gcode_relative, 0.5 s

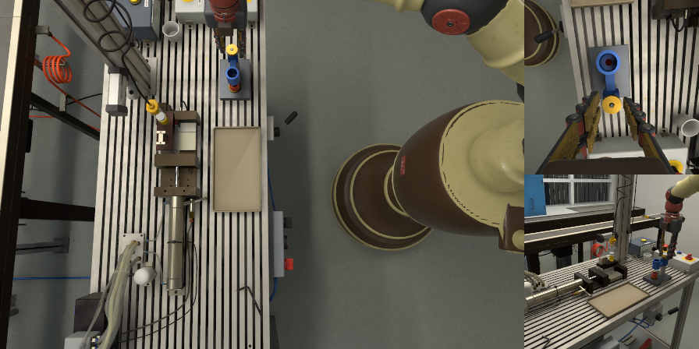R 756 -211 135, 1 0 -100, 99 12 1, 38. Camera 610 251 985, 2 -15 -99, -99 -14 0

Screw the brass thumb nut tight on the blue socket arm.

G91 G1 X0.6 Y0.8 Z-0.1 A-0.1 B0.3 C48.2 S0.0
